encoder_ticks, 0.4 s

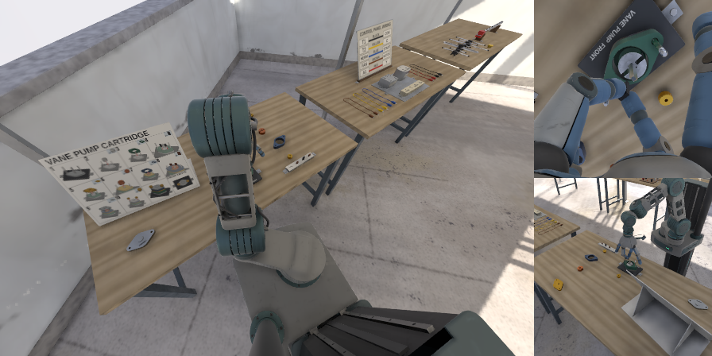R joints -52 71 14 114 0 52 -30, 491 22 108, 0 0 -100, 98 20 0, 0, tips 0 -9 157, 98 0 156, 0 10 157, -97 0 156. Torso joints 578. Base. Camera 5 134 718, 51 -23 -83, -41 -91 0
1452,2851,2206,3341,2051,2644,1707,0,0,-9,157,98,0,156,0,10,157,-97,0,156,578,0,0,2048

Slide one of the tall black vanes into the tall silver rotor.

1439,2844,2208,3349,2081,2623,1697,0,0,-4,154,97,0,156,0,1,152,-98,0,155,578,0,0,2048
